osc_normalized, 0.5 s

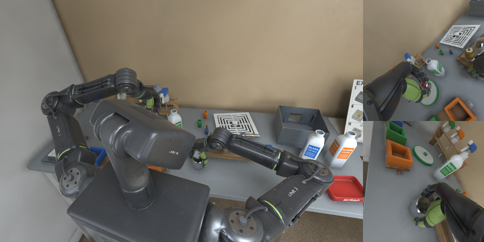R 394 -17 42, 0 -1 -100, 49 87 -1, 64, tips 15 7 125, 24 86 126, 7 86 125, -10 41 65, -21 40 59. L 407 180 253, -1 -1 -100, -100 0 1, 17, tips 15 -28 125, 25 -60 125, 6 -61 125, -10 -43 56, -22 -41 51. Base. Camera -156 -188 716, 72 32 -61, 36 -93 -5

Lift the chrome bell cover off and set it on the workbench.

[0.048, -0.011, 0.361, -0.001, 0.003, -0.248, -0.15, 0.000, 0.028, 0.000, 0.000, -0.027, 0.000, 0.000, -0.028, 0.000, 0.000, -0.007, 0.005, -0.002, -0.007, 0.007, 0.000, 0.000, 0.000, 0.000, 0.000, 0.000, 0.95, 0.000, 0.000, 0.000, 0.000, 0.000, 0.000, 0.000, 0.000, 0.000, 0.000, 0.000, 0.000, 0.000, 0.000, 0.000, 0.000, 0.000, 0.000]
